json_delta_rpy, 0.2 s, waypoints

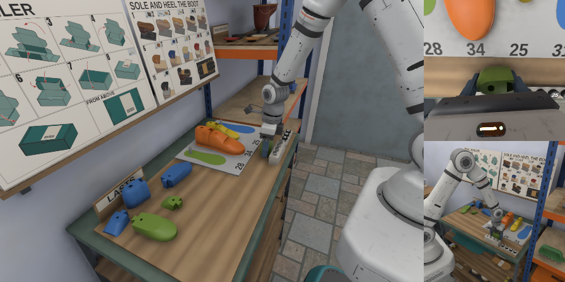R 497 -78 30, 7 2 -100, 34 -94 0, 67. Base. Camera 145 565 501, 61 -61 -51, -73 -68 -7

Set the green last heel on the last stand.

{"arm": {"position": {"x": 0.2, "y": -0.1, "z": -0.2}, "grip": 0.49}, "base": {"forward": 0.2, "left": 0.0, "turn_left": 0.0}}
